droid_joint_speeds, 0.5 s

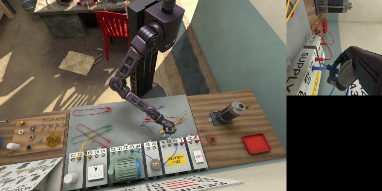R joints -6 51 -16 96 -23 -7 21, 503 -339 127, 72 -36 -59, 62 72 31, 1, tips 15 27 91, 16 44 92, 6 37 53, -9 35 47, -18 35 43. Torso joints 788. Base. Camera 495 -618 1026, -31 33 -89, 68 73 3

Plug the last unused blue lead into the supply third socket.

[0.41, -0.14, -0.10, -0.67, -0.42, 0.57, -0.48, 1.00, 0.000, 0.000, 0.000, 0.000, 0.000, 0.000, 0.000, 0.000, 0.000, 0.000, 0.000, 0.000, 0.000, 0.000, 0.000, 0.000, 0.000, 0.000, 0.000]
